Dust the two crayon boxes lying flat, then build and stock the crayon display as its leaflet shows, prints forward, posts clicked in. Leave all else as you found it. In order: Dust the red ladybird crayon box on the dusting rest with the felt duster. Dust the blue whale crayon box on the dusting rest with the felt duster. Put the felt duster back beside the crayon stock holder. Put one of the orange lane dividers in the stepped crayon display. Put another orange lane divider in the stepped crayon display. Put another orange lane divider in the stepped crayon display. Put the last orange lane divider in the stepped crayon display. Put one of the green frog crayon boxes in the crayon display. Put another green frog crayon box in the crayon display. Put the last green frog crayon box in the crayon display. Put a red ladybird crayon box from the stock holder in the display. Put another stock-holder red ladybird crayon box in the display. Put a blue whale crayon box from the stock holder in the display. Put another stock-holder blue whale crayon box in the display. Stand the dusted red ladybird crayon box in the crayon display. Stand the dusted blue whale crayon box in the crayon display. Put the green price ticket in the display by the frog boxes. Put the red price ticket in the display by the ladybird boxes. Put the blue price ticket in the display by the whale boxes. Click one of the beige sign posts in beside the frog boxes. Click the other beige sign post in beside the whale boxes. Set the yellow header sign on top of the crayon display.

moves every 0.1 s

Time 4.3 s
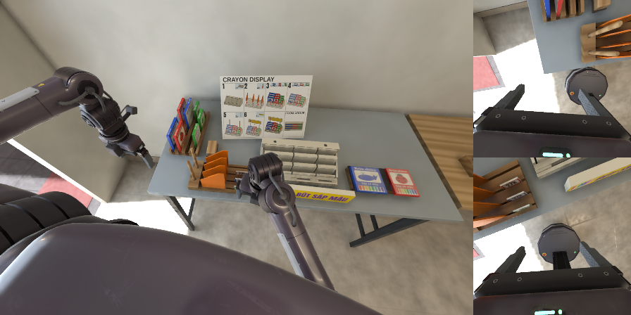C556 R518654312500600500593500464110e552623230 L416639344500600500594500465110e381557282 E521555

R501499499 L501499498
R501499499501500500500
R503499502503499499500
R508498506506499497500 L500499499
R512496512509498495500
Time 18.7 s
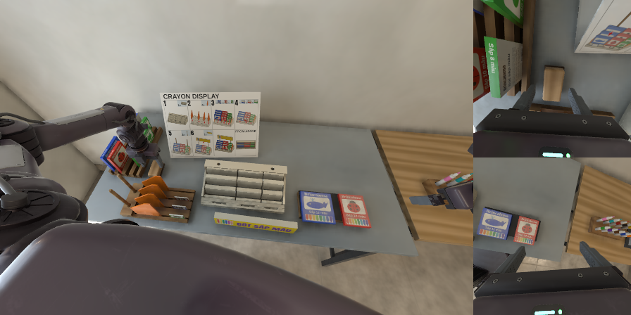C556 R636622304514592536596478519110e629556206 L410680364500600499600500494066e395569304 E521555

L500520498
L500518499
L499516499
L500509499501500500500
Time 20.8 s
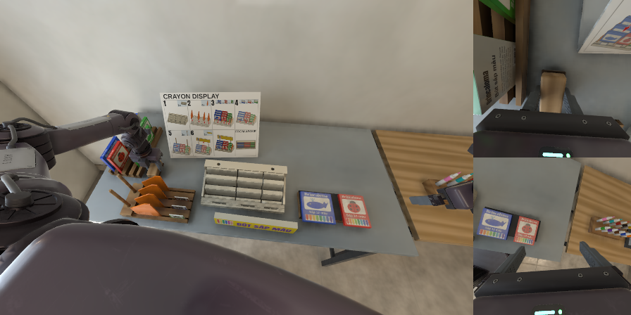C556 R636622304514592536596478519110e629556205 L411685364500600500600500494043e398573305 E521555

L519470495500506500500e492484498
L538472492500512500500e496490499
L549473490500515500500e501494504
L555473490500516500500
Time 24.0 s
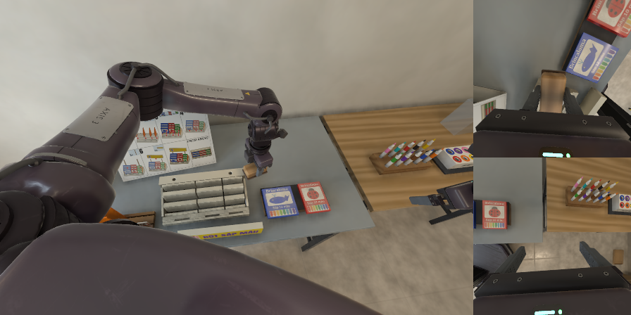C556 R636622304514592536596478519110e627556207 L519655344500600499540500408043e447560328 E521555

B526480430
B524482434
B522484441
B518487450
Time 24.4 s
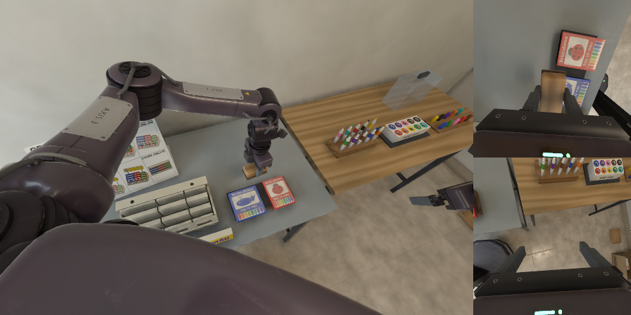C556 R635622304514592536596478519110e627556207 L519655344499600500540500408043e447560329 E521555

B514490462
B509494476
hold
hold
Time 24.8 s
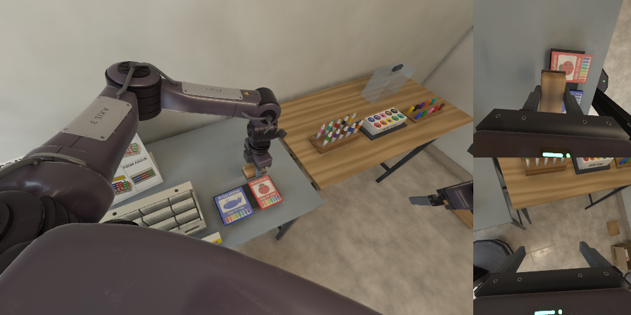C556 R634622304514592536596478519110e627556205 L518655344499600500540500408043e450560331 E521555

hold
hold
hold
hold
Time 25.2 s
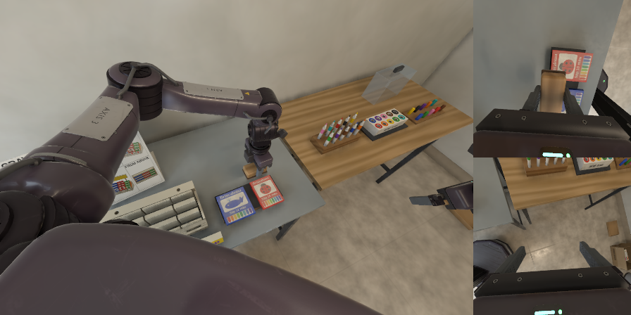C556 R636622304514592536596478519110e629556205 L519655344500600500540500408043e452560331 E521555

hold
hold
hold
hold
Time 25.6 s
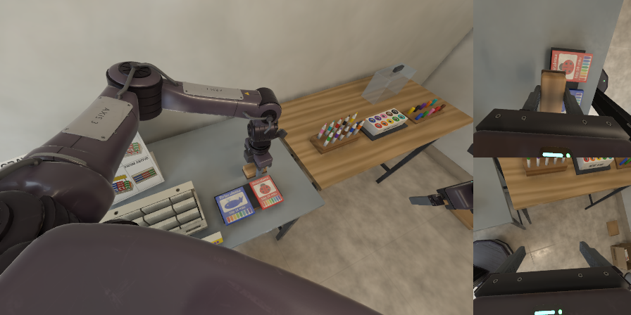C556 R635622304514592536596478519110e628556205 L519655344500600500540500408043e451560331 E521555

L500509500
L501520500
L501526500
L501526501
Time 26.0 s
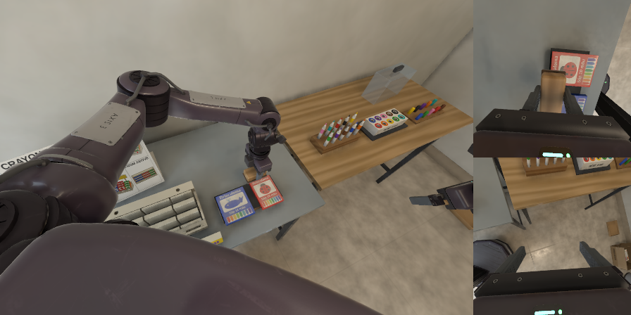C556 R635622304514592536596478519110e628556205 L520663345499600500540500408043e454564330 E521555

R498499499 L500521500
L499515500
L499508499
hold
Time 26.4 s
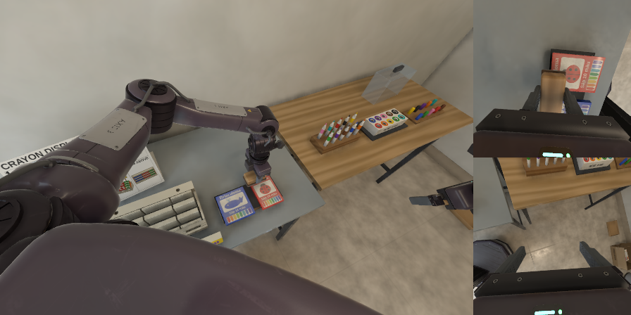C556 R635622304514592536596478519110e628556205 L520670345500600500540500408043e456568329 E521555

hold
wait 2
L498499500
L497499500
hold
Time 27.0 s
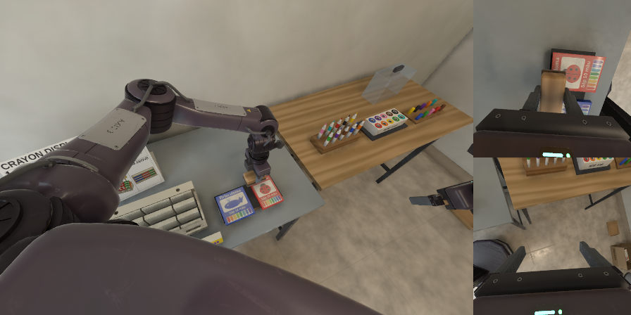C556 R635622304514592536596478519110e628556205 L520670345500600500540500408043e455568329 E521555

hold
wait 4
L500510498
L502519498
L501519498
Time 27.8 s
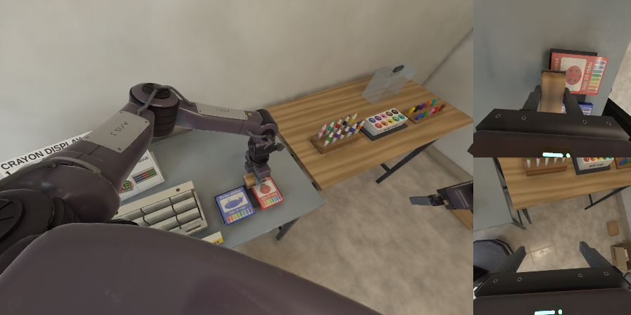C556 R635622304514592536596478519110e629556205 L520674345500600499540500408043e457570329 E521555

L501513497
L504507487
L509503475e509503498
L513503466
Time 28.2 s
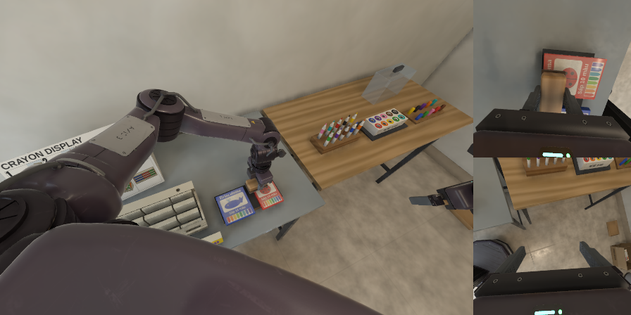C556 R635622304514592536596478519110e629556205 L523678340500600500540500408043e460572328 E521555

L516502462
L518503464
L521503472
L527502490
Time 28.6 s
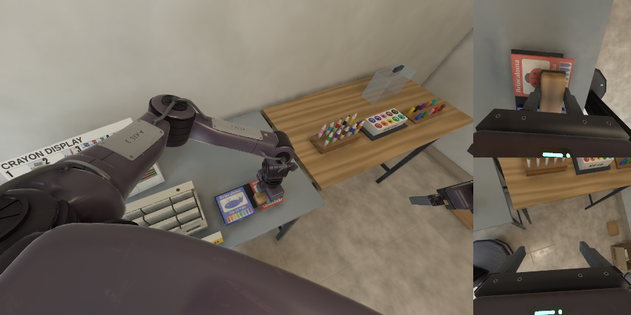C556 R635622304514592536596478519110e629556206 L532678326500600500540500408043e466575326 E521555

L530502508
L514502524
L494502534
L482502540
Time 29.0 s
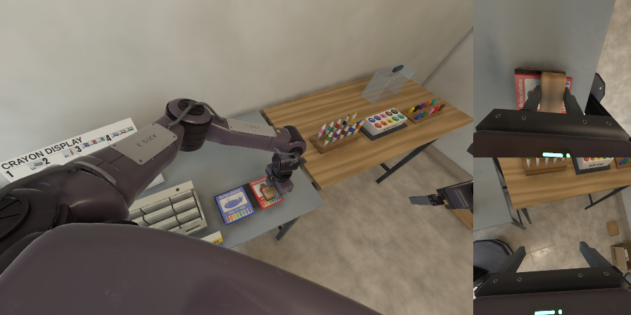C556 R635622305514592536596478519110e628556207 L538678335500600499540500408043e472575324 E521555

L478502539e495494503
L474502528501500500500e490494505
L471502515
L471502497
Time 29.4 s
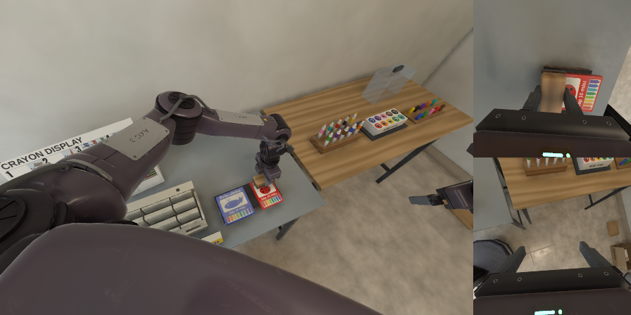C556 R635622305514592536596478519110e628556206 L529678347500600500540500408043e467572326 E521555

L474502481
L489502469
L505503463
L515503460
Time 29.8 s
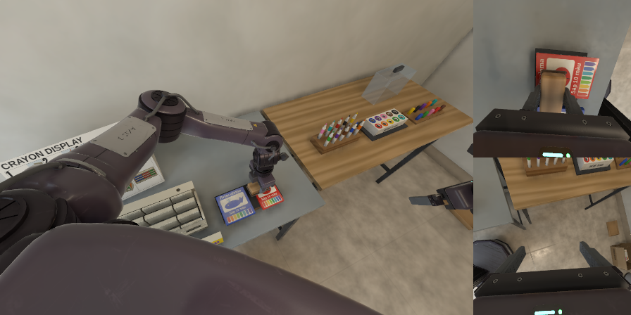C556 R636622304514592536596478519110e629556206 L525678336500600500540500408043e461573327 E521555

L518502462
L523502476
L527502495e531503491
L521502512e528498493
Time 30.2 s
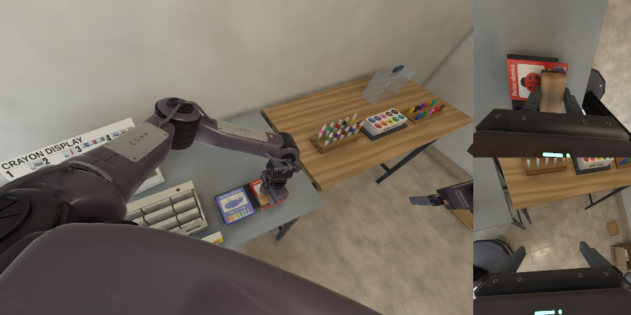C556 R635622304514592536596478519110e629556206 L535678327500600500540500408043e469575325 E521555

L511502524
L497502533
L485502538
L479502539
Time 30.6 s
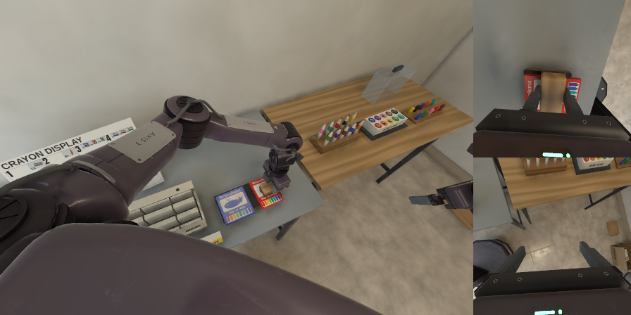C556 R635622305514592536596478519110e628556206 L537678337500600500539500408043e472574325 E521555

L477502534
L470502515
L465502493
L477502476
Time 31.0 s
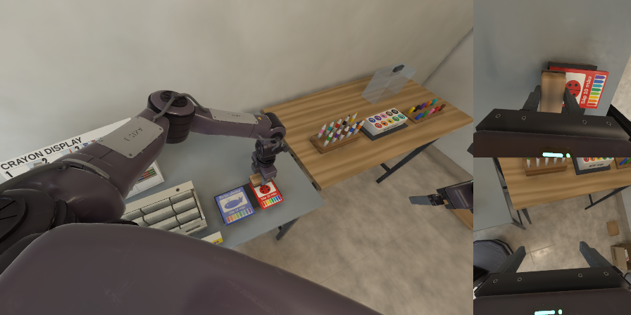C556 R635622304514592536596478519110e628556206 L527678347500600500540500408043e462572327 E521555

L494502467e493502500
L507502461e506504498
L514503460e511507496
L514503464e512508495
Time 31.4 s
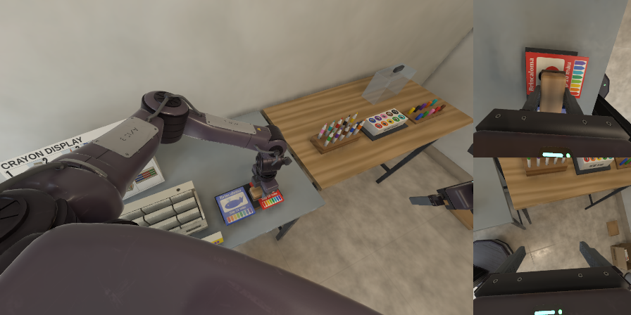C556 R636622304514592536596478519110e629556206 L527678331500600500540500408043e462573327 E521555

L511502470e512506495
L504502482
L500502493
hold
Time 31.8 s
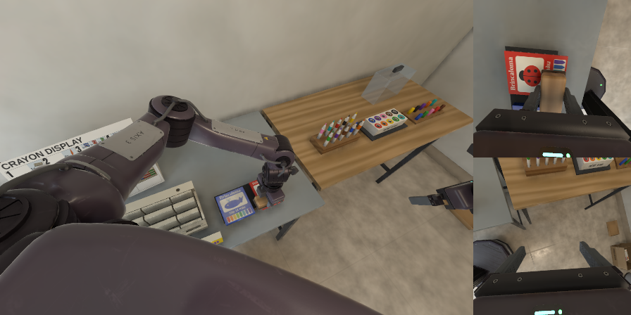C556 R635622304514592536596478519110e628556206 L530678324500600501540501408043e464575326 E521555

hold
L493496495
L486491492
L475491489
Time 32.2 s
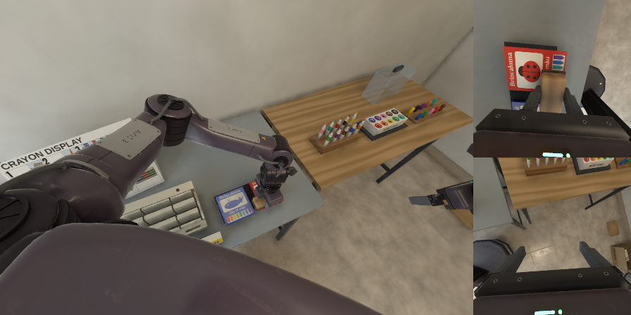C556 R635623304514592536596478519110e628556206 L527677322500600500540500408043e461574327 E521555

L464496485
L462500484
L468501486
L482506491
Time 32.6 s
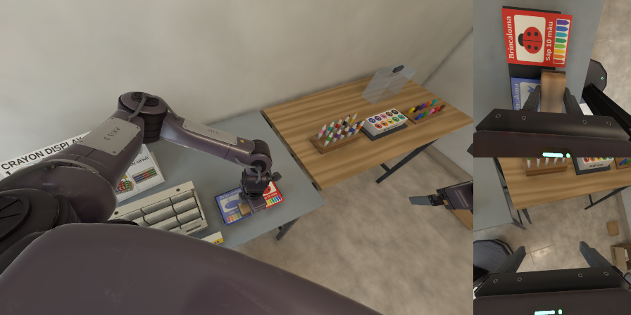C556 R635622304514592536596478519110e629556206 L513676316500600500540500408043e448574328 E521555

L492510498
L493507511
L488503523e492494502
L483503532e490492502
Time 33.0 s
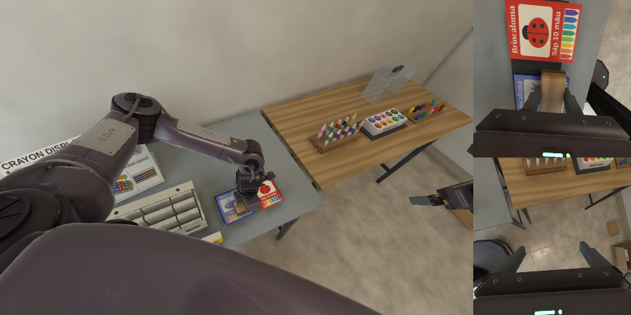C556 R635623305514592536596478519110e628556206 L510678319500600500540500408043e444574328 E521555

L480503536e489493501
L477503532e486495500
L473503523e483496499
L466503506e475495497
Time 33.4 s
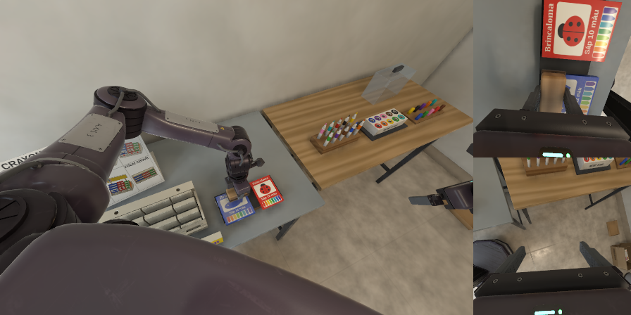C556 R635622305514592536596478519110e629556206 L503678332500600500540500408043e437570328 E521555

L462503490
L468503478
L479503472
L495503466
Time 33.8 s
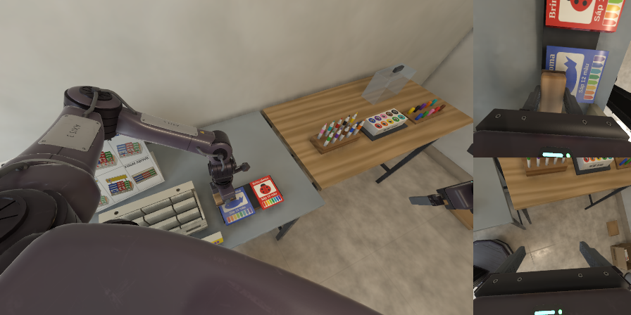C556 R636622304514592536596478519110e629556206 L489678326500600501540500408043e426569326 E521555

L509503462
L517503461e520510503
L520503465e525510504
L526503484
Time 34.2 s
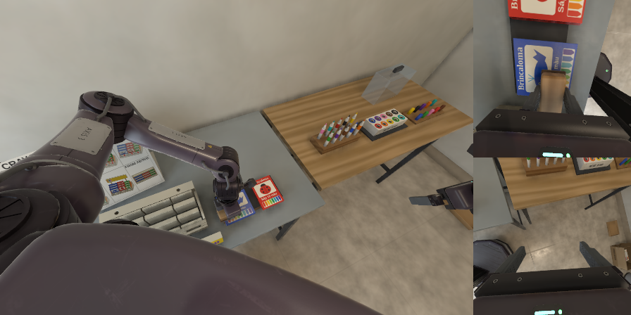C556 R636622304514592536596478519110e629556206 L496678311500600501540501408043e432573326 E521555

L533503505
L534503517
L528503523
L509503530
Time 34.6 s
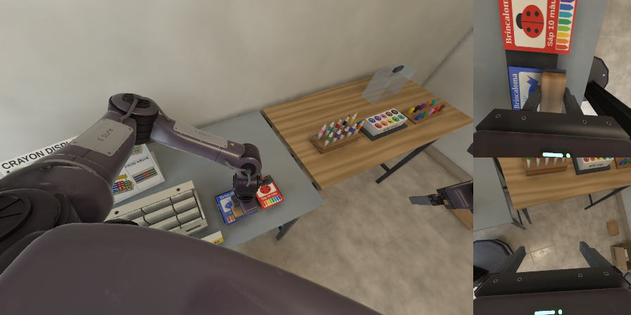C556 R636622305514592536596478519110e629556206 L508678315499600500539500408043e445575328 E521555

L491503536
L481503539e489491502
L478503537
L472503521
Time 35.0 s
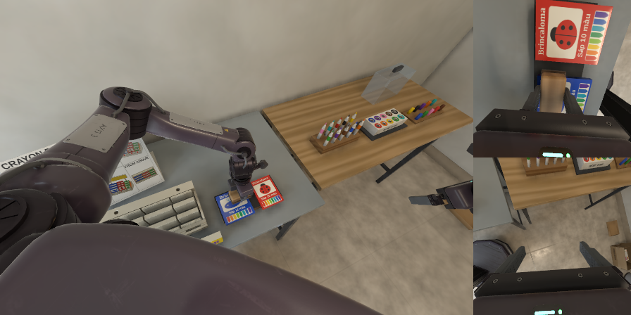C556 R635622305514592536596478519110e629556206 L504678332500600500540500408043e440571329 E521555

L465503502
L460503490
L462503482
L479503472
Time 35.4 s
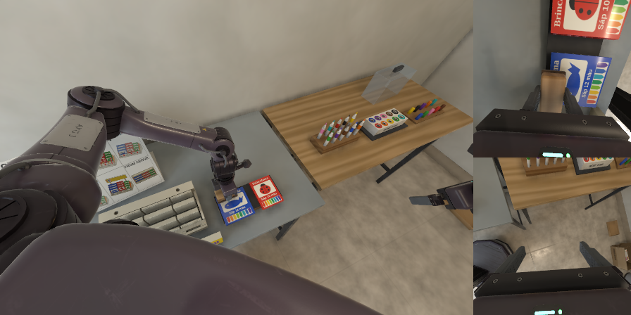C556 R635622304514592536596478519110e629556206 L490678330500600500540500408043e426569326 E521555

L500503464e503504500
L512503461
L517503462
L522503472
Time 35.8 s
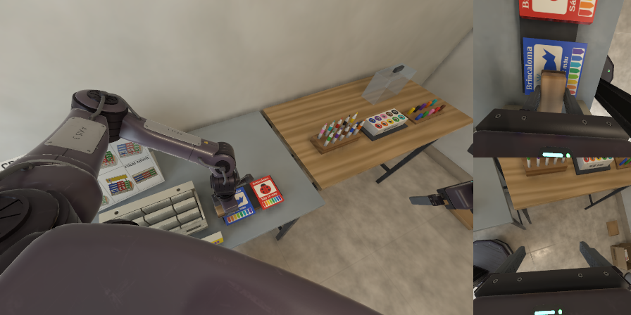C556 R636622304514592536596478519110e629556206 L493678315500600501540501408043e430572326 E521555

L527503485
L532503500
L534503512
L523503523e523499503
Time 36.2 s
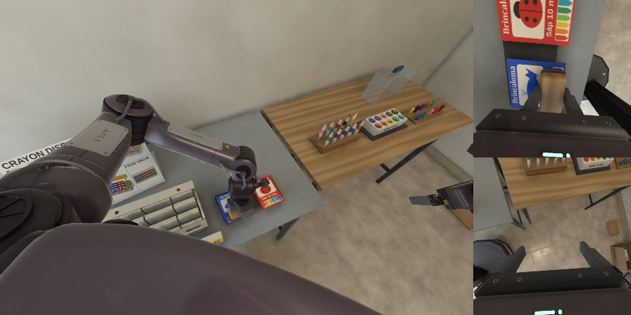C556 R636622305514592536596478519110e629556206 L507678314499600500539500408043e443575328 E521555

L507502530e509494503
L493502536
L484502538
L482502535
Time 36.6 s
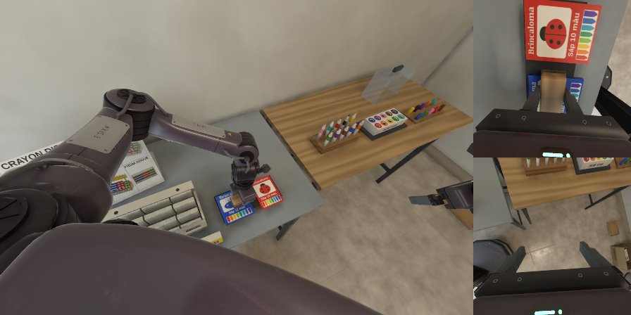C556 R635622305514592536596478519110e628556206 L506678328500600500540500408043e441572329 E521555

L485502529
L491502517
hold
hold
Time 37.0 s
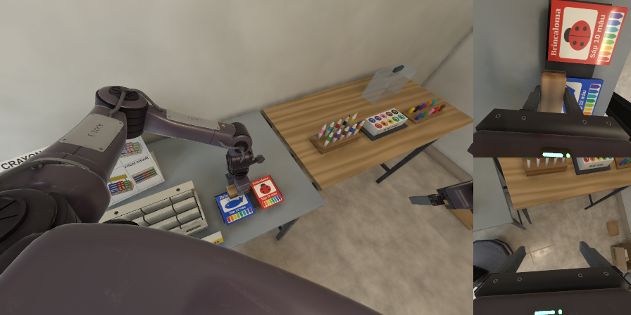C556 R636622305514592536596478519110e629556206 L503678336500600500540500408043e440571329 E521555

hold
L498486501
L498468501
L500456500500499500500e493478504
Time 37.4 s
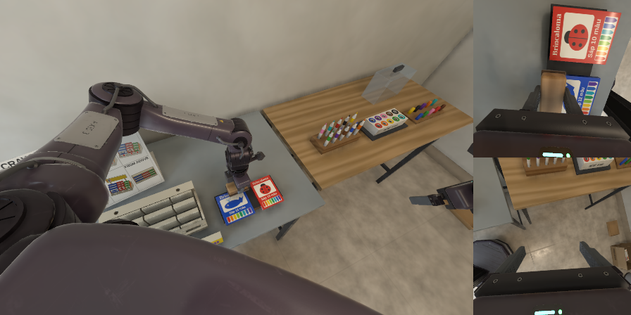C556 R635622304514592536596478519110e629556205 L503672336500600501540501408043e437568328 E521555

L501454500500497500500e496477504
L506461506500490500500
L511472513499482500500
L516485520499474500500e519493504
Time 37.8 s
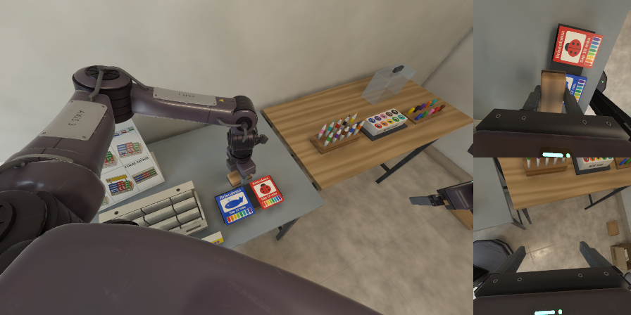C556 R636622304514592536596478519110e629556206 L505656338500600500550500413043e437561330 E521555

L520494524500468500500e528492505
L521498525501467500500e529499503
L520499524501468500500e525505500
L515499519500473499500e522505500
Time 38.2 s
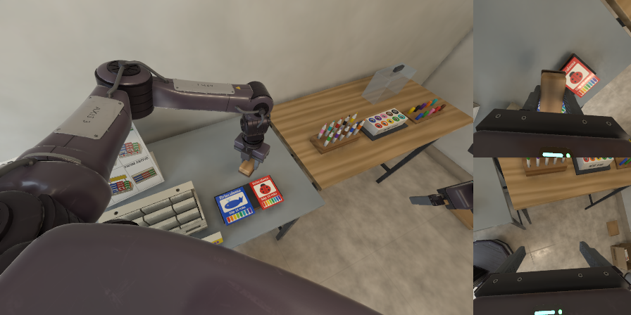C556 R635622304514592536596478519110e628556205 L515654350499600500587500451043e448559331 E521555

L510499513500481499500
L505498507501490499500
hold
hold
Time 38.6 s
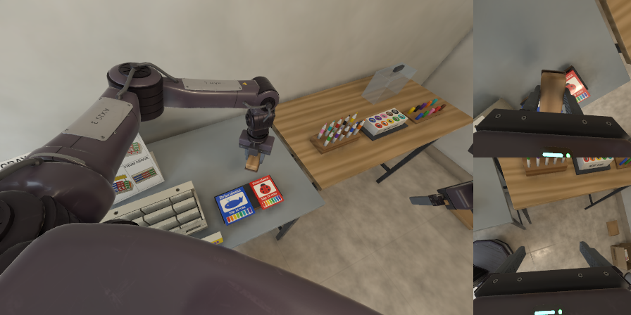C556 R635622304514592536596478519110e628556205 L518653354500600500595500468043e452560331 E521555

L498500499500500500500
hold
B498504505
B493511514
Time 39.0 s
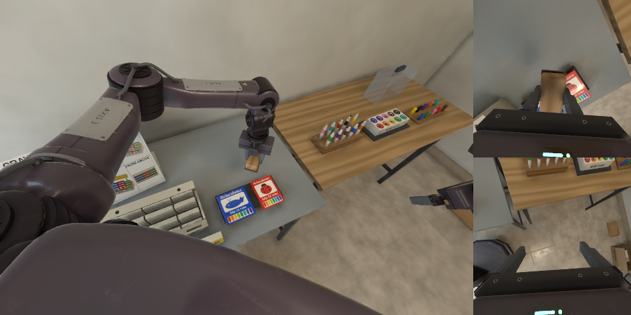C556 R635623304514592536596478519110e628556205 L518654353500600500595500468043e452560331 E521555

B488520524
B483527533
B479534542
B474540550
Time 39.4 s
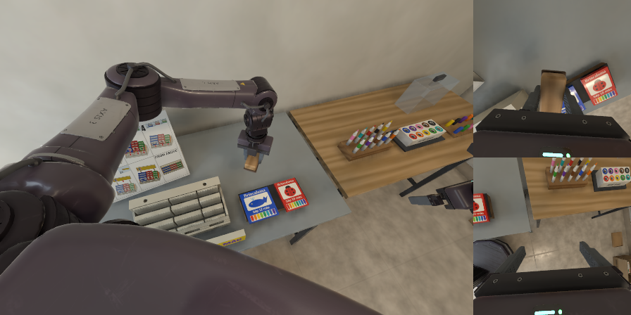C556 R634622304514592536596478519110e630556203 L517653353500600500595500468043e455560332 E521555

B471545556
B468549561
B465552566
B463554570
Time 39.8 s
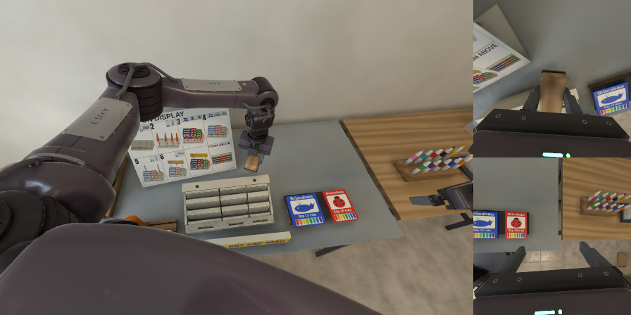C556 R635622304514592536596478519110e628556204 L518654353500600500595500468043e450560330 E521555

B463555571
B463556571
B463555570
B464553567
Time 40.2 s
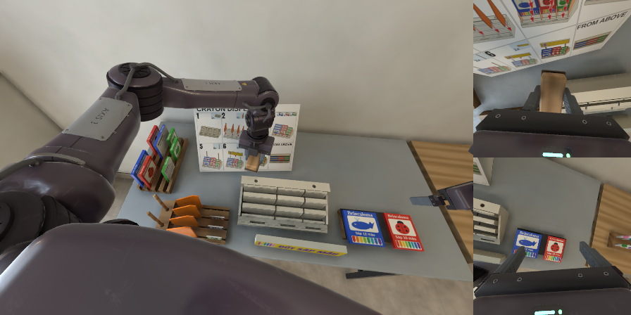C556 R636622304514592536596478519110e632556201 L518654353500600500595499468043e459560332 E521555

B467549563
B470546558
L501499499 B473541552
B477535544
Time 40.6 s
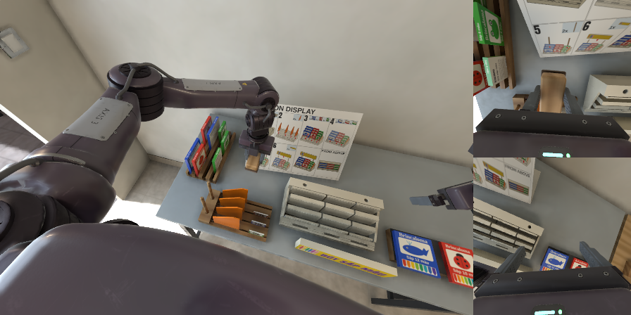C556 R636622304514592536596478519110e632556203 L519653353501600500595499468043e457560332 E521555

B482529536
B487522527
B491514518
L502499499500500501500 B496506508
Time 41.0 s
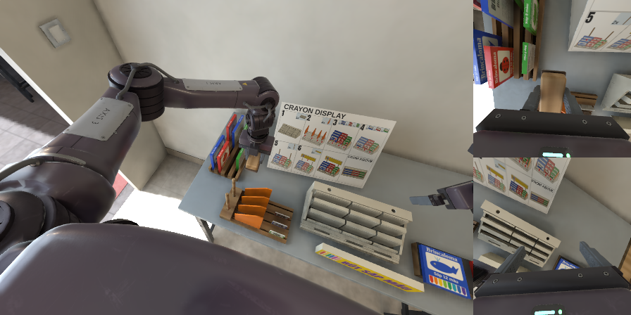C556 R636622304514592536596478519110e631556205 L519654354501600500595499468043e454560331 E521555

hold
hold
hold
hold
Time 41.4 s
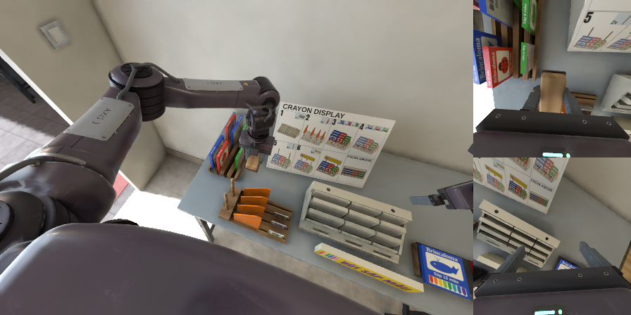C556 R635622304514592536596478519110e628556205 L518653354499600500595500468043e451560331 E521555

hold
hold
hold
hold
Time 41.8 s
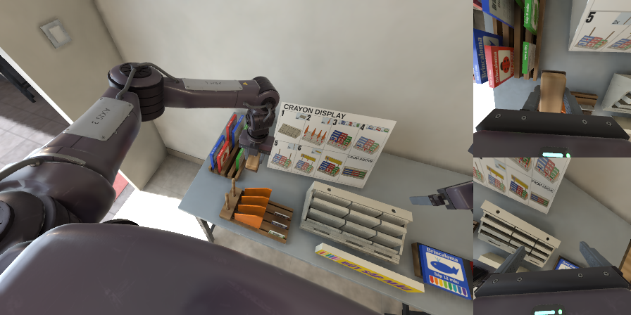C556 R636622304514592536596478519110e629556205 L518653354500600500595500468043e452560331 E521555

L500513500
L500529500
L500541500
L501546501
